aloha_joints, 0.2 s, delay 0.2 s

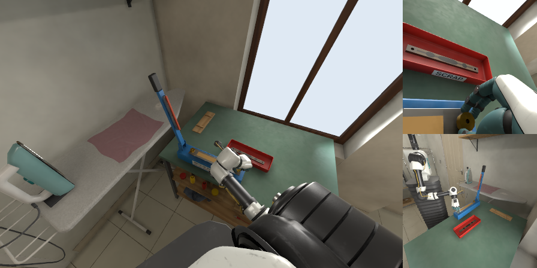R joints -10 18 104 -19 -96 93, 303 -430 96, 0 0 -100, -3 -100 0, 19, tips 13 29 124, 23 64 125, 6 64 125, -10 43 56, -22 42 51. Torso joints 449. Base. Head -33 46. Camera 59 -48 793, 58 -37 -72, -54 -84 0
[-0.174, 0.323, 1.811, -0.332, -1.677, 1.623, 0.20, 0.013, 0.029, 0.124, 0.023, 0.064, 0.125, 0.006, 0.064, 0.125, -0.010, 0.043, 0.056, -0.022, 0.042, 0.051, 0.449, 0.000, 0.000, 0.000, -0.569, 0.808]

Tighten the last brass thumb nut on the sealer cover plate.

[-0.242, 0.361, 1.865, -0.298, -1.573, 1.519, 0.22, 0.013, 0.027, 0.124, 0.024, 0.066, 0.125, 0.005, 0.066, 0.125, -0.010, 0.043, 0.056, -0.022, 0.042, 0.051, 0.449, 0.000, 0.000, 0.000, -0.569, 0.807]
